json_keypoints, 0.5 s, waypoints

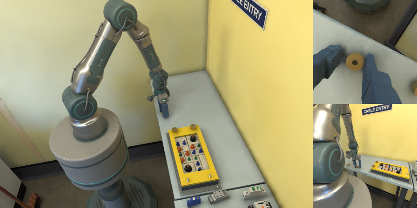R 436 37 15, 0 0 -100, 15 99 0, 40. Base. Camera 40 -889 973, 27 69 -67, 89 -45 -11
{"arm": {"points": [436.5, 37.2, 134.9, 431.7, 7.9, 14.9, 440.3, 66.9, 15.0]}, "base": [0.0, 0.0, 0.000]}

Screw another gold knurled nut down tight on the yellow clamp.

{"arm": {"points": [435.3, 36.0, 132.8, 434.2, 25.7, 12.9, 437.1, 45.5, 12.8]}, "base": [0.2, 0.0, 0.000]}
